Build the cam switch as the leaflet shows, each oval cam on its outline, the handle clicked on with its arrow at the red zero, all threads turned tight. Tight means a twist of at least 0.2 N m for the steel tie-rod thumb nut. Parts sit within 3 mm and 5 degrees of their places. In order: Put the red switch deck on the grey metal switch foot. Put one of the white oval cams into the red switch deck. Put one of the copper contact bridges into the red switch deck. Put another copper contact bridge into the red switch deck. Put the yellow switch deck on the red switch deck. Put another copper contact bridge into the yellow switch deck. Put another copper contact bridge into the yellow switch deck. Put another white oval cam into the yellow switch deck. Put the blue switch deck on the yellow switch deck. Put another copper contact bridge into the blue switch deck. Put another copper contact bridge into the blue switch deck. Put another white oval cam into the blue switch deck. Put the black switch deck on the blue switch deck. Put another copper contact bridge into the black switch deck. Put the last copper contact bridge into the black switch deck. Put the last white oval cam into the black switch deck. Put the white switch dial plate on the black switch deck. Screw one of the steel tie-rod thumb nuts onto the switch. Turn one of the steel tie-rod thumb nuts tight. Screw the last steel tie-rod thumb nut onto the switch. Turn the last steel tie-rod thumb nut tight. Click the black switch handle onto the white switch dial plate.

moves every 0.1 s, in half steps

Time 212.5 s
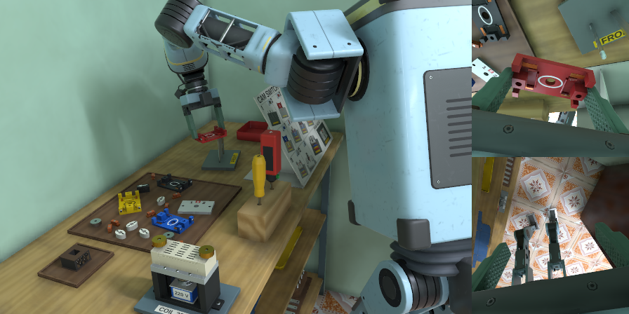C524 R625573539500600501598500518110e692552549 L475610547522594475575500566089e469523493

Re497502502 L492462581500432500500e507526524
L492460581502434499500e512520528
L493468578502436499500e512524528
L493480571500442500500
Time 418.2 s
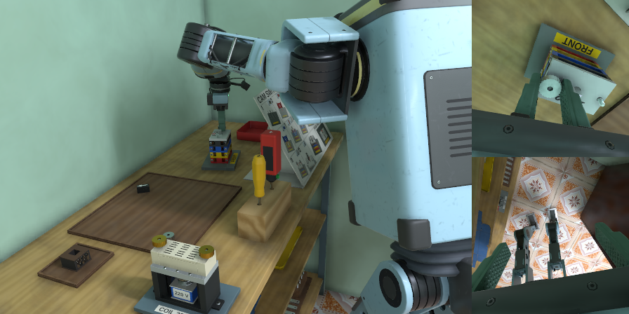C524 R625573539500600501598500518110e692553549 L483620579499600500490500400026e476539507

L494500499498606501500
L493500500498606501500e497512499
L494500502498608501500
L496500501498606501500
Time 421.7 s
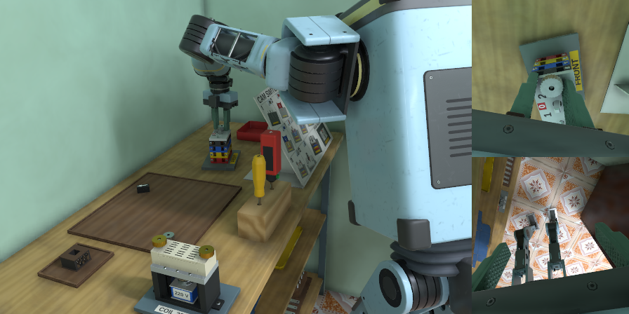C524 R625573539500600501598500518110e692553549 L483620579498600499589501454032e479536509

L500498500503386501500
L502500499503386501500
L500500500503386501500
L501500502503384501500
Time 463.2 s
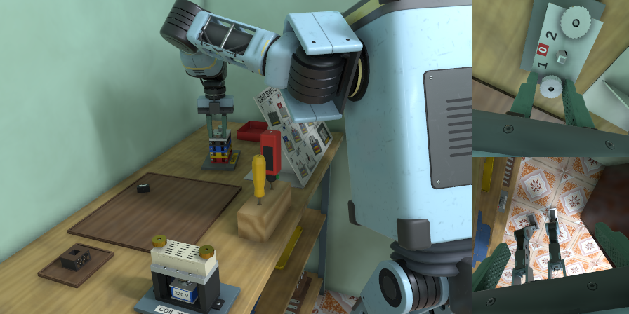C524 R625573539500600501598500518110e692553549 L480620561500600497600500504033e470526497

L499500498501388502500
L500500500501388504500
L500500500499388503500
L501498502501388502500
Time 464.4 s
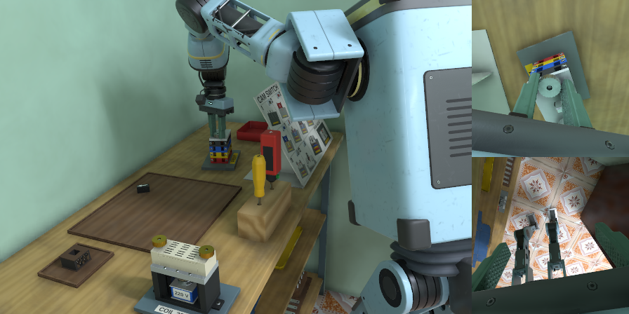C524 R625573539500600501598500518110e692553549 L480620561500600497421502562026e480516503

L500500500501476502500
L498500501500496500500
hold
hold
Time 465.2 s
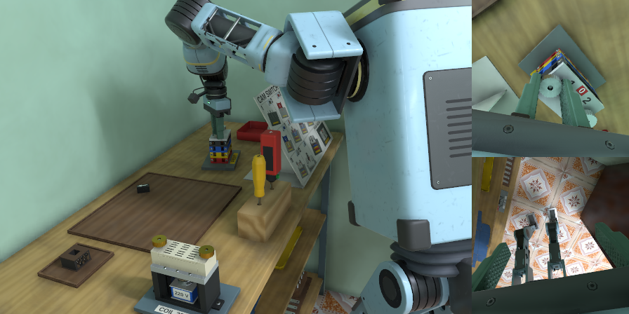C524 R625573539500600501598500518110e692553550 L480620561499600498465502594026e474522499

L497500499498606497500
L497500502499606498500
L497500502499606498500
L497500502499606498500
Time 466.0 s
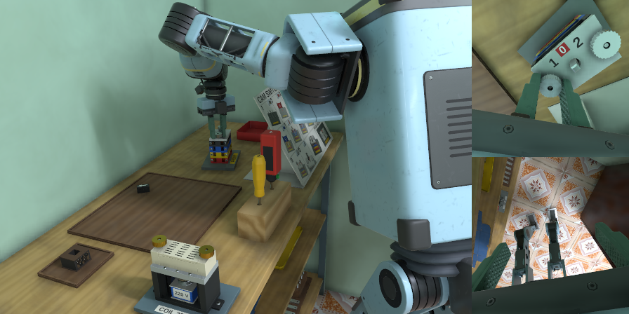C524 R625573539500600501598500518110e692553550 L480620561500600498593501536026e469528496

L498500501499606498500
L497500499499604498500
L497500499499606498500
L497500499499606498500
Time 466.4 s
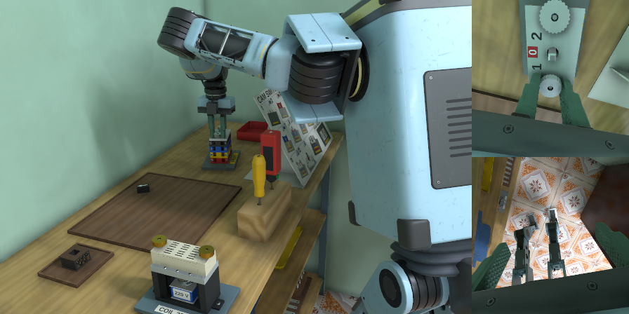C524 R625573539500600501598500518110e692553550 L480620561499600498591500459026e468530495

L497500499498604497500
L497500499498604497500
L497500499501606497500
L497500499501604497500
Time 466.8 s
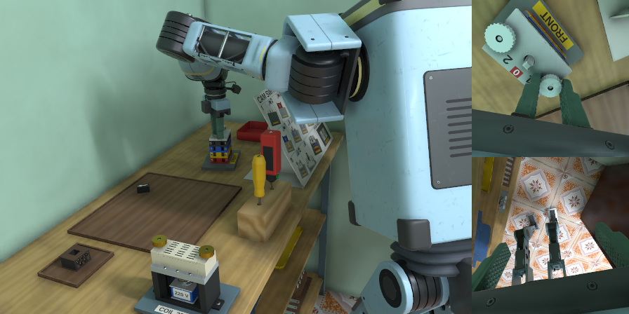C524 R625573539500600501598500518110e692553550 L480620561500600498536498407026e467532494

L497500499499604498500
L497500499499604498500
L497500499498606497500
L497502499498606497500
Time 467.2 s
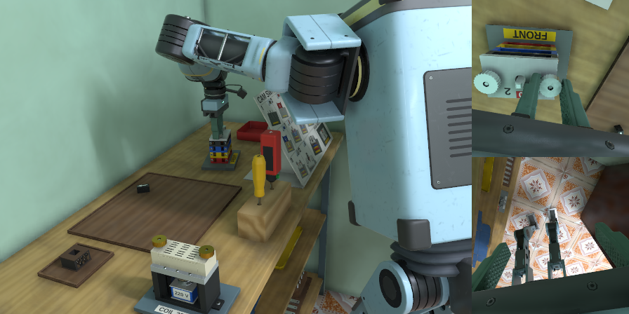C524 R625573539500600501598500518110e692553550 L480620561500600498461498408026e466533493

L497502499499604498500
L497502499499604498500
L497502499499606498500e502498503
L497502499499598498500
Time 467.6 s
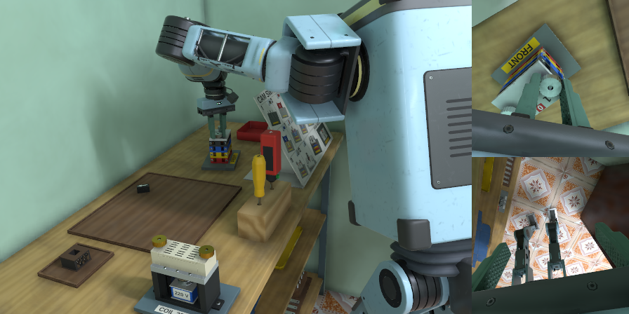C524 R625573539500600501598500518110e692553549 L480620561500600497408499462026e466534493

L497502499500562500500
hold
L497500499500504500500
hold
hold
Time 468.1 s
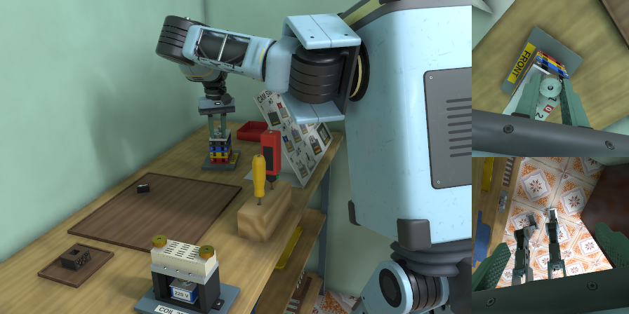C524 R625573539500600501598500518110e692553549 L480620561499600498402499479026e466534493

L500500500
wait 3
L500500500500500500507
hold
L500500500500498500500
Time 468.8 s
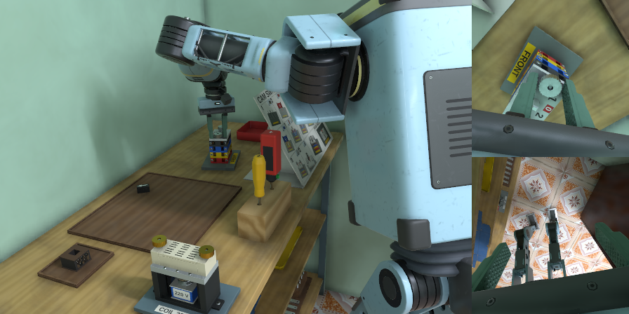C524 R625573539500600501598500518110e692553549 L480620561499600498402499479033e466534493

L497500499500462500500
L497500499501418502500
L500500500501394502500
L500500500499390503500
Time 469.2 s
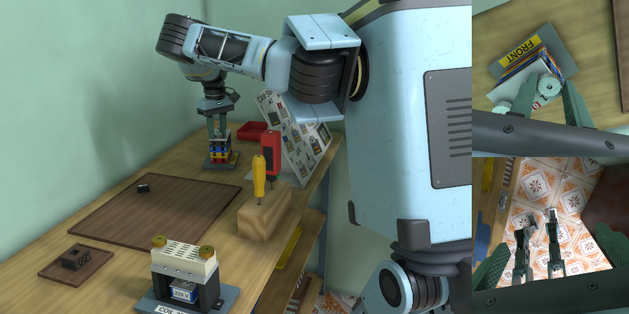C524 R625573539500600501598500518110e692553549 L480620561500600498425499434033e467533494

L500502500499388503500
L500500500502388503500
L500500500501388502500
L500500500499388503500
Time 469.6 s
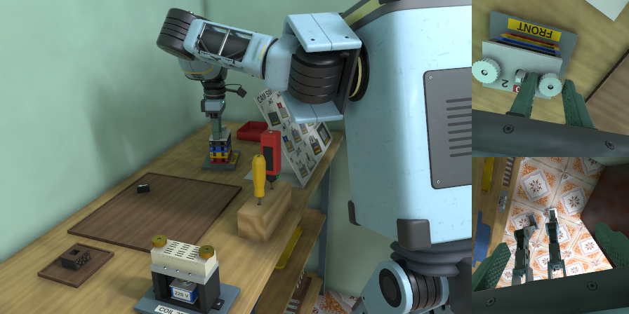C524 R625573539500600501598500518110e692553549 L480620561500600498498498400033e468530495

L500500500499388503500
L500500500501388502500e502496503
L500500500501388502500
L500500500499390503500
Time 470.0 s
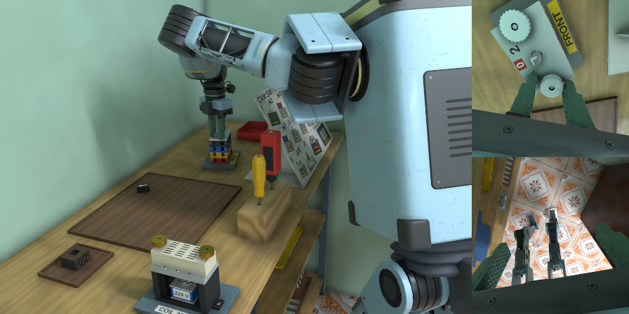C524 R625573539500600501598500518110e692553550 L480620561500600498573499432033e469529495

L500498500499388503500
L500500500499386503500
L500500500501388502500
L500500500502390503500
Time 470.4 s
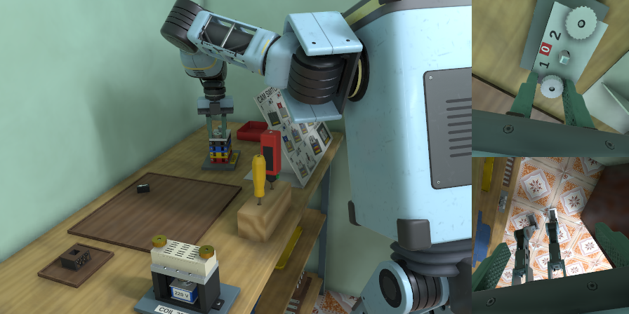C524 R625573539500600501598500518110e692553550 L480620561500600497600500508033e471526497

L502500499501388504500
L500500500499388503500
L501498502501386502500
L500500500501386502500
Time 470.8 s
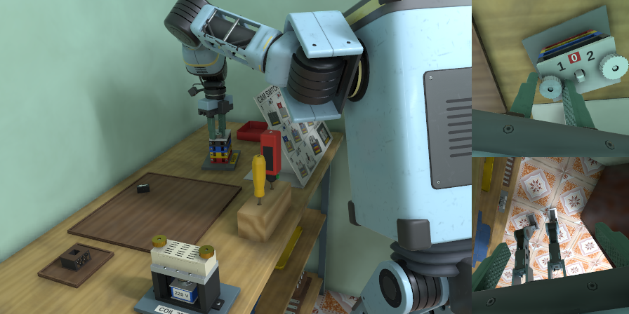C524 R625573539500600501598500518110e692553550 L480620561499600497560502580033e473522499

L500500500501388502500
L500500500502390503500
L500500500501388504500
L501500502499386503500e525478515
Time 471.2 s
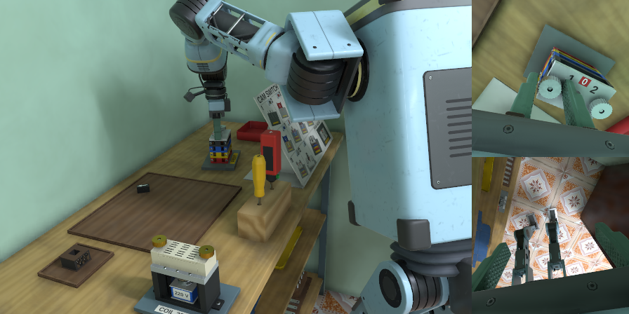C524 R625573539500600501598500518110e692553550 L480620561499600498481502598033e477518501

L501500502501388502500
L500500500501392502482
L500498500501426502500
hold
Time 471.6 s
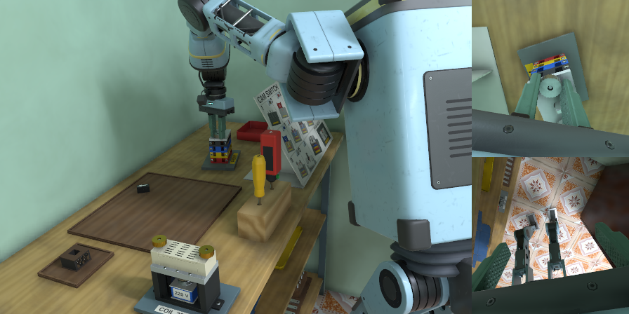C524 R625573539500600501598500518110e692553550 L480620561500600497420501560026e481515504

L498500501500494500500
hold
hold
L498500501500548500500e469526483
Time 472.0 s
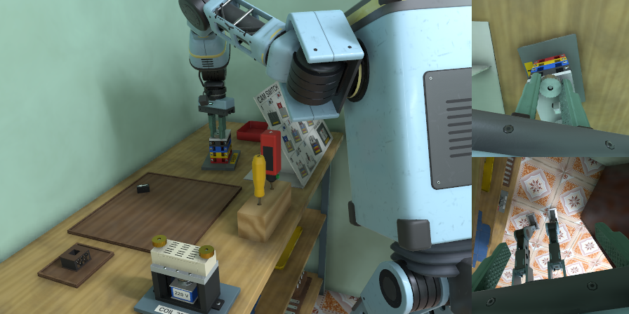C524 R625573539500600501598500518110e692553550 L480620561500600497418501558025e482515504

L500502500499592498500e441552463
Re500502500 L498500501499608496500e442560462
L497500499499608496500
L497500499499610496500
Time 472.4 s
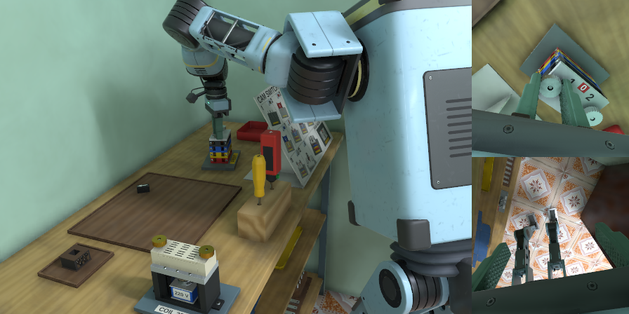C524 R625573539500600501598500518110e692553549 L480620561499600498478502598025e472524498

L497500499498610497500
L497500499498610497500
L497500499499612498500
L497500499499610498500
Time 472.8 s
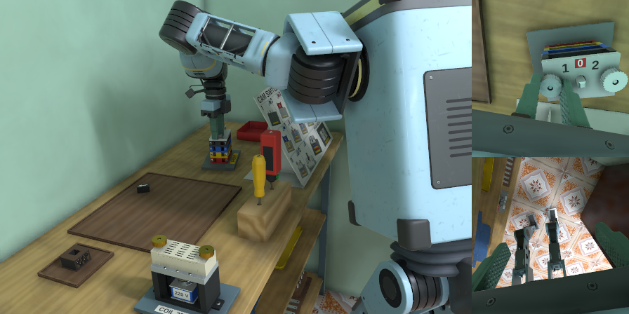C524 R625573539500600501598500518110e692553549 L480620561500600498556502583025e469527496

L497500499499610498500
L497500499499610498500
L497500499499610498500
L497500499499610498500
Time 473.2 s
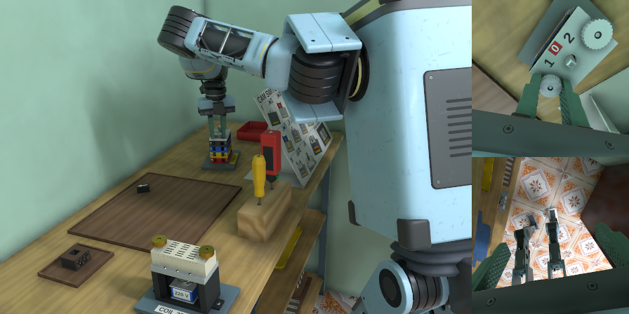C524 R625573539500600501598500518110e692553549 L480620561500600498599501517025e468530495

L497500499499610498500
L497502499499610498500
L497502499498610497500
L497502499498610497500
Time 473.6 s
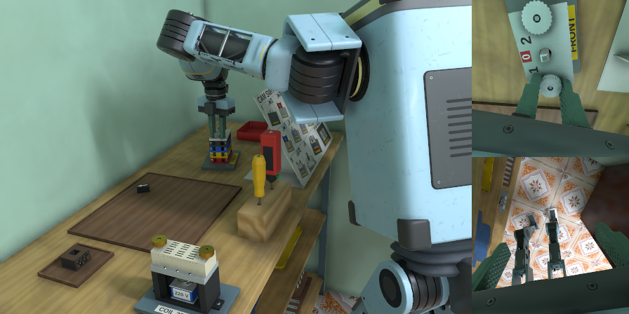C524 R625573539500600501598500518110e692553549 L480620561499600498580500440025e467532494

L497502499498612497500
L497502499498610497500
L497502499498606497500
L497502499498592497500
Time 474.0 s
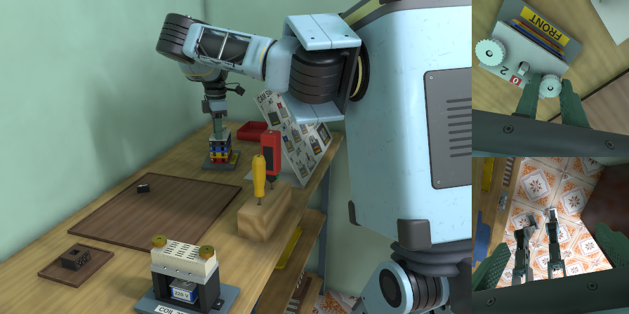C524 R625573539500600501598500518110e692553549 L480620561499600498512498401025e467533494

L497502499498576497500
L497502499499568498500
L497502499497566499500
L497502499497564499500
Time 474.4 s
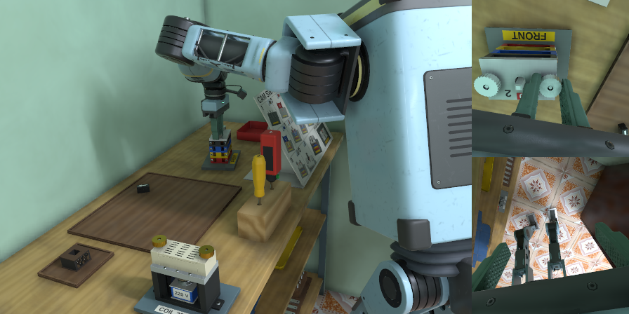C524 R625573539500600501598500518110e692553549 L480620561500600498460498408025e466534493

L497500499499564498500
L497500499499566498500e502496503
L497500499499562498500
L497500499498538501500
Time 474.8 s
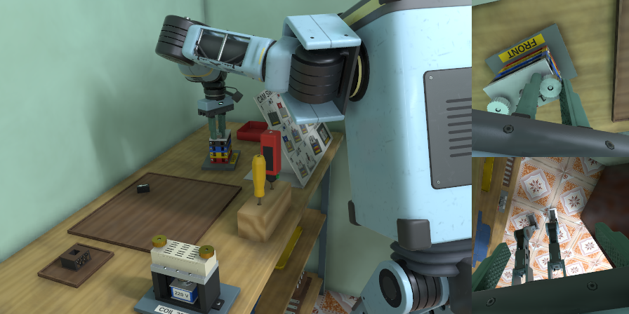C524 R625573539500600501598500518110e692553549 L480620561500600498424499435025e466534493

L497500499498516501500
hold
hold
L497500499500510500500
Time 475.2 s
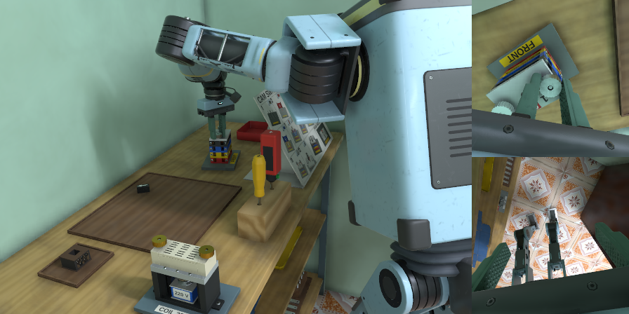C524 R625573539500600501598500518110e692553549 L480620561500600498420499440025e466534493

L497502499500520500500
L497502499498524501500
L497502499498522501500
hold
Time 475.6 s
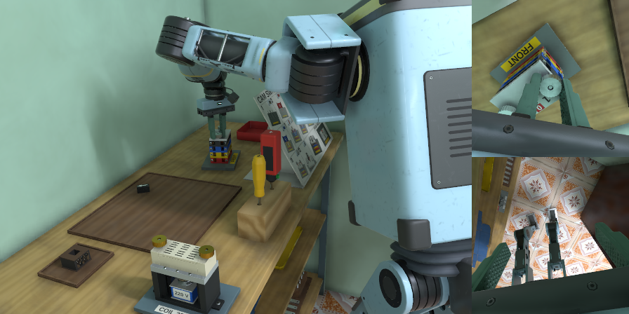C524 R625573539500600501598500518110e692553550 L480620561500600498413499451025e466534493

hold
hold
L497502499500504500510
L497502499501504502507
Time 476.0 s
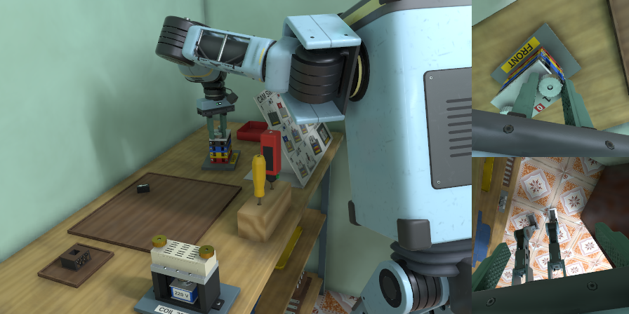C524 R625573539500600501598500518110e692553549 L480620561500600498412499453034e466534493

hold
L502500499498502501500
L502494499
L500482500
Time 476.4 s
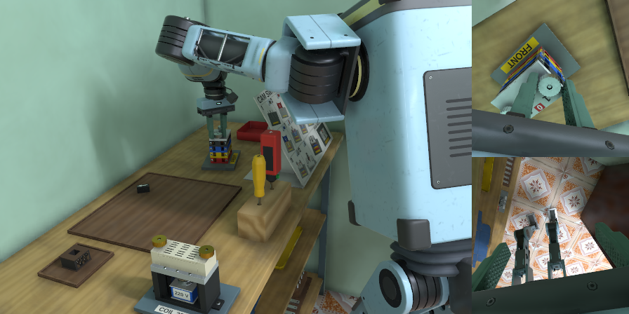C524 R625573539500600501598500518110e692553550 L480619561499600497411498454032e466534493

L497466499500498500500
L494454495500496500500
L478462482500486500497
L455484463500468500497
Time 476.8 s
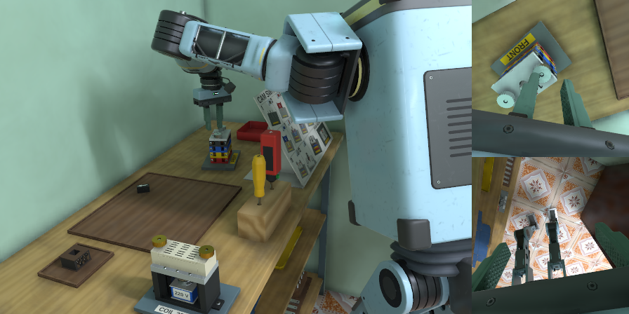C524 R625573539500600501598500518110e692553549 L477611558499600498415498447029e465531490

L432508447502454499500
L415526437502444499500
L409536432501440502500
L407538428501436502500
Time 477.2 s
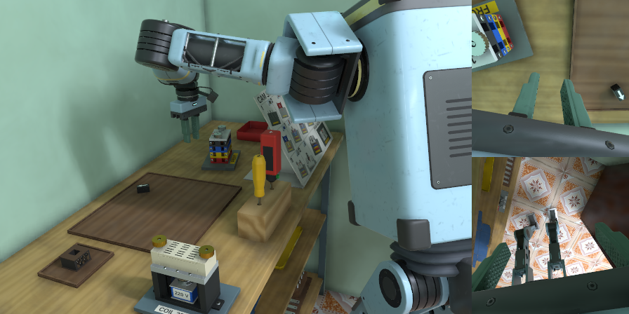C524 R625573539500600501598500518110e692553549 L459617544500600499445499417029e458534475

L408536430501436502497
L408538430501438502500
L407540428501438502500
L408538430501438502500
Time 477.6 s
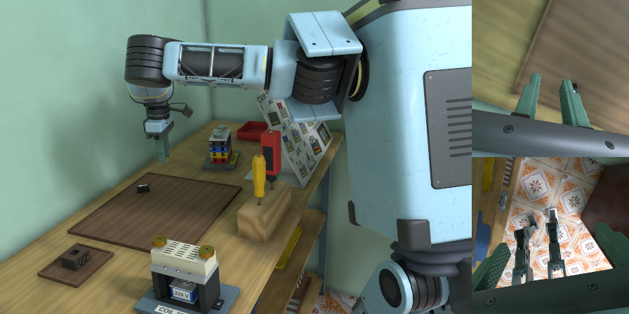C524 R625573539500600501598500518110e692553549 L439626529500600500489500401026e454540461

L415540437501444502497
L429544447500452500500
L449542462500466500500
L475536481499482503500
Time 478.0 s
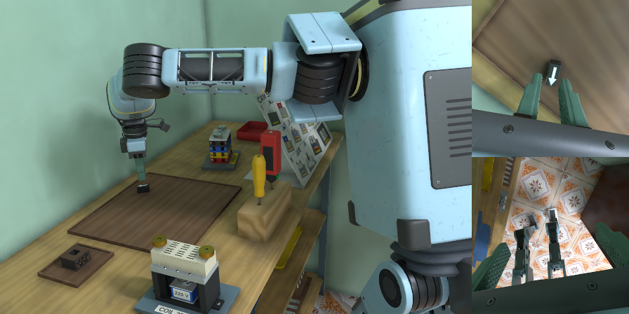C524 R625573539500600501598500518110e692553549 L425634519500600500520500402023e453543457

L491524494
L498510501500500500500
hold
hold
hold
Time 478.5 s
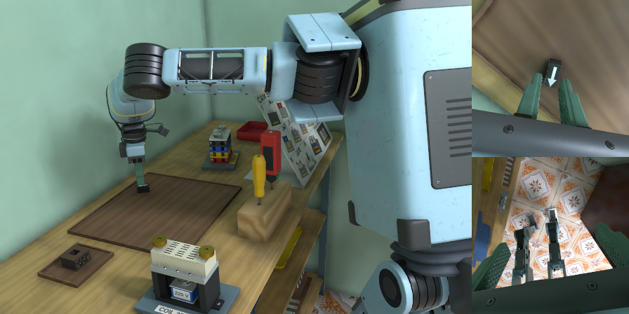C524 R625573539500600501598500518110e692553549 L425637519499600500521500402023e453544458

L501506497
L501514497
L501522497
L502526499
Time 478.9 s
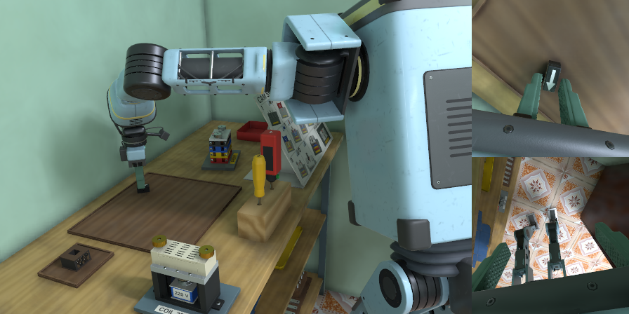C524 R625573539500600501598500518110e692553549 L425640518499600500521500402023e454544459

L502522499
L500518500e503496515
Le502494513
hold
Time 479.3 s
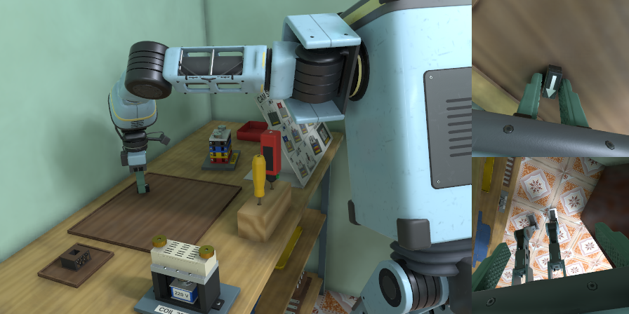C524 R625573539500600501598500518110e692553549 L425643518499600500521500402023e454544462

hold
hold
L500500500
L500500500500500500477
hold
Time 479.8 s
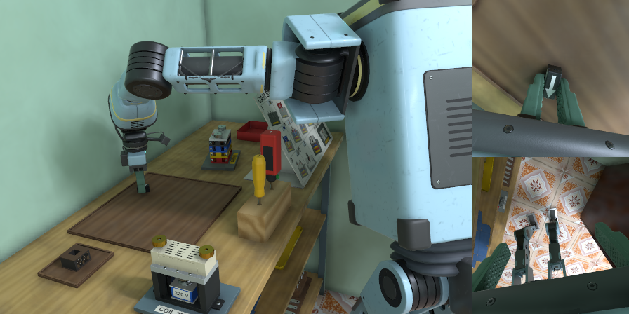C524 R625573539500600501598500518110e692553549 L425643518499600500521500402016e454544462

hold
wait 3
L500486500
L500470500
L505452504
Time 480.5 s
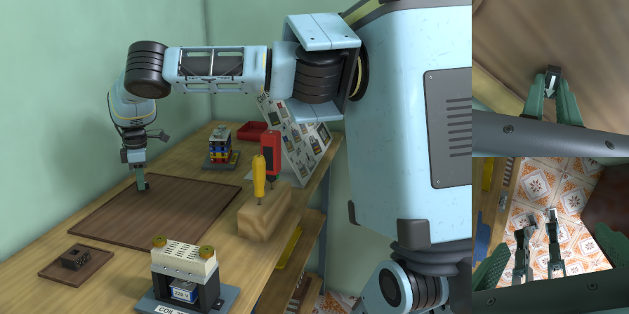C524 R625573539500600501598500518110e692553549 L425640518499600500521500402015e454543460

L514444510500502500500
L536444531500508500500
L559452554500512500500
L577458573498514501500
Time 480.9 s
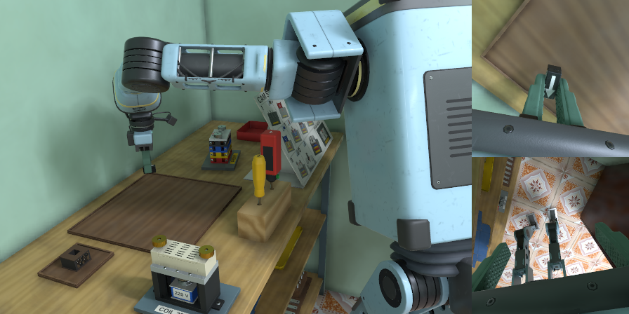C524 R625573539500600501598500518110e692553549 L432629525499600500516501401015e454540459

L586464579498514501500
L590466581500516500500
L590468581501516497500
L591468583501516497500
